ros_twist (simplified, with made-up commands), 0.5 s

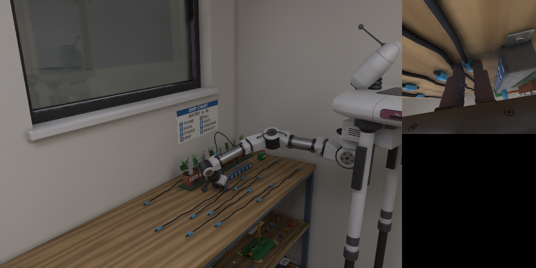R 766 270 878, 13 -69 -71, 98 19 0, 13. Base. Camera -434 1386 1660, 75 -60 -28, -63 -77 -3

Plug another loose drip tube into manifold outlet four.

twist: {linear: {x: -0.001, y: -0.001, z: 0.053}, angular: {x: 0.00, y: -0.01, z: -0.01}}
gripper: {position: 0.000}
cmd_vel: {linear: {x: 0.000, y: 0.000}, angular: {z: -0.002}}
